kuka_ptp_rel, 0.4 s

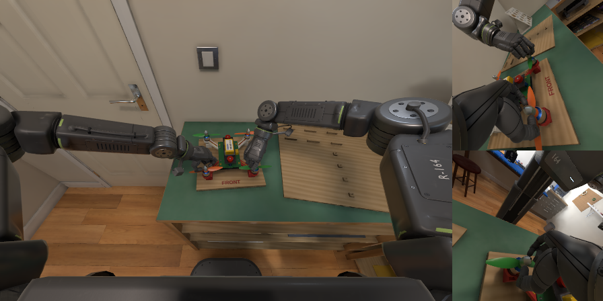R joints 95 30 -114 84 134 -79 -110, 454 -110 92, 0 0 -100, -87 49 0, 12, tips 14 22 90, 15 56 92, 5 36 62, -8 34 56, -18 33 50. L joints 103 45 -124 119 74 -28 18, 443 78 91, 0 0 -100, -45 89 0, 12, tips 15 -22 91, 14 -57 92, 5 -36 62, -8 -34 56, -18 -33 49. Torso joints 761. Base. Head 0 50. Camera 132 0 567, 64 0 -77, 0 -100 0

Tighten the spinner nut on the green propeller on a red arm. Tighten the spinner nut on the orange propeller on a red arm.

R: GRIP(12.0)
L: PTP_REL {A1 -3.83, A2 1.15, A3 4.42, A4 3.20, A5 -13.46, A6 -7.40, A7 18.48}
L: GRIP(11.8)
